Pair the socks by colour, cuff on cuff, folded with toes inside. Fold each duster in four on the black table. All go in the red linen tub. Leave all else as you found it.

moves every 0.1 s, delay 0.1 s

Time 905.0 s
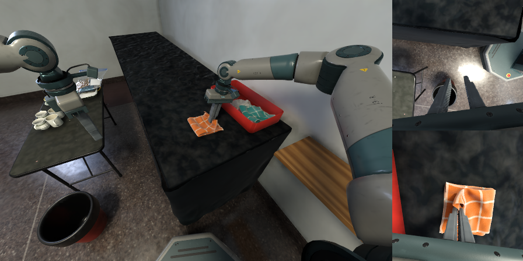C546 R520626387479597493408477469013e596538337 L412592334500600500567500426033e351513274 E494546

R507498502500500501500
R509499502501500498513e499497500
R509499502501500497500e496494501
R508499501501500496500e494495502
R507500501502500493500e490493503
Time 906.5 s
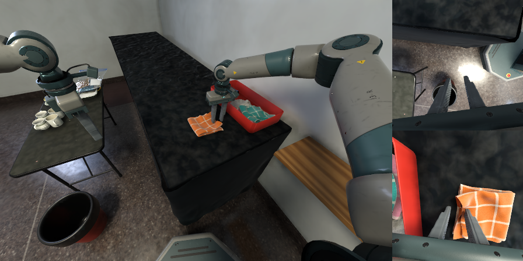C546 R529627390500600500405500468037e591532338 L412592334500600500567500426033e352513274 E494546

R511498502501500496500
R507491501501500497500
R503481500
R500468499
R499458499
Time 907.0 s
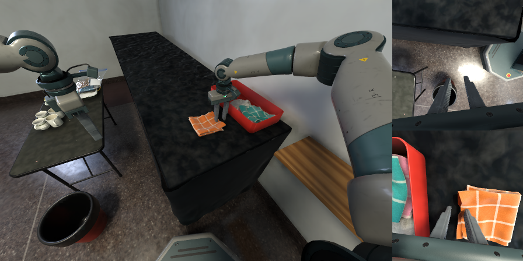C546 R532626391504600501405504468034e591530338 L412592334500600500567500426033e351513274 E494546

R499456498
R498462498500500499503
R495473497500499499500e492485498
R492485496500499499506
R487492494500498499500
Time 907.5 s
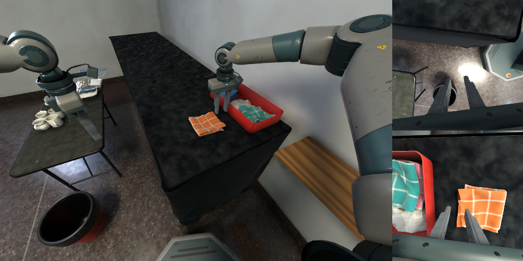C546 R531612391505600502405505468037e591523336 L412592334500600500567500426033e351513275 E494546

R482496492500498499503
R476497489501498499500
R471497486501498498503
R465497484501498498500
R460498482500498498504
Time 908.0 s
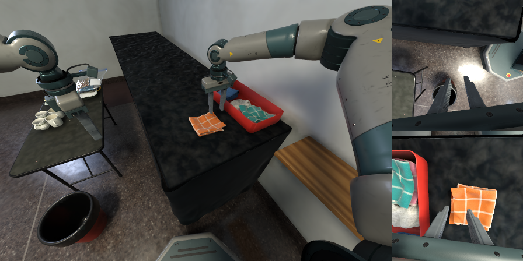C546 R524609388506600503406507465047e586520337 L412592334500600500567500426033e351513274 E494546

R455498480500498499500
R451498478500498499503
R448498477501498499500e457495505
R448499477501498499500e455496504
R461499482
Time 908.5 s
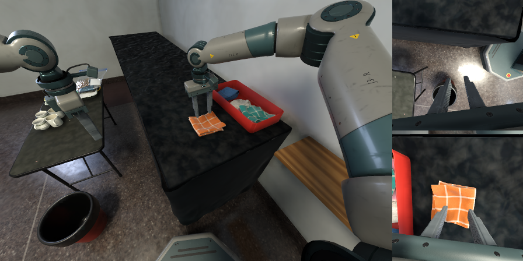C546 R506608381509600503408509463054e573518339 L412592334500600500567500426033e352513274 E494546

R477499489
hold
hold
hold
hold
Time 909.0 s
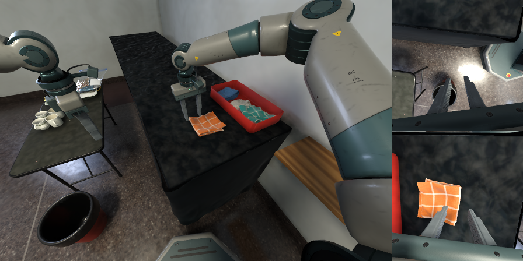C546 R496608377509599504408510462054e564517339 L412593334500600500567500426033e352513275 E494546

R504508501500499500500
R507517503
R510524505
R510526505500499499500
R509525504501499499500
